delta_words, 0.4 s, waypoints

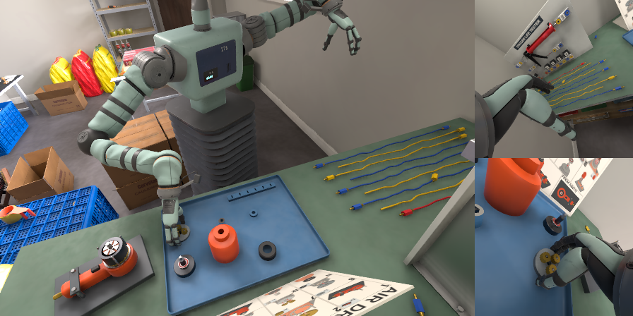R -232 593 391, 2 100 -1, -8 -1 -100, 57, tips 13 5 105, 20 76 106, 5 75 105. L 310 247 813, 0 100 0, -68 0 74, 81, tips 13 10 103, 18 -89 104, 3 -90 105. Base. Camera 609, -6 64 77, 100 10 0

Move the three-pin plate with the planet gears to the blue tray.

R right 0 open 14t500492500i500505500m500508500 L right 0 tipaway 0 B500500500
